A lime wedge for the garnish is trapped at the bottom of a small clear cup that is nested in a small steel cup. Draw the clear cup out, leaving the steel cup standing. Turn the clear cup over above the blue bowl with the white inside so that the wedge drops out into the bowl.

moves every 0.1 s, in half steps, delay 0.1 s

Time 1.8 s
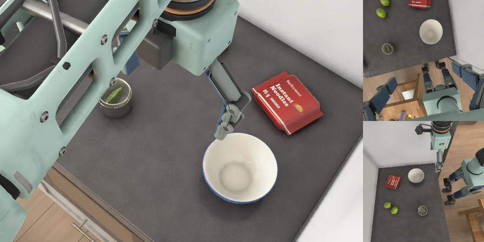C561 R500620324500600500580500440138e461560246

hold
R494506506502502496500
R484518514506504492500
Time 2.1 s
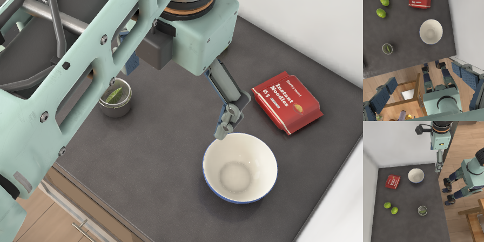C561 R500620324500600500579500439138e461560246

R467536531514508484500
R451556547521512473500
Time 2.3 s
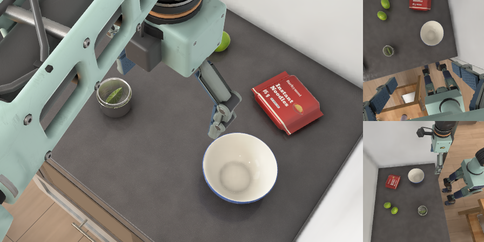C561 R498623326504600503578499438138e460560245

R455548541517510477500
R479522519510504490500
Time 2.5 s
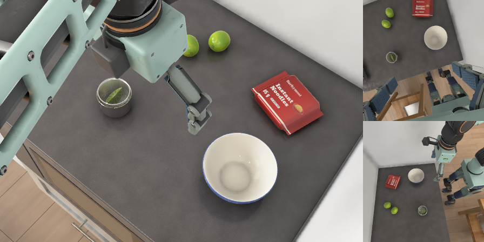C561 R491630332516598511574496433138e455559240

R498504504504502498500
R500502500502500500487
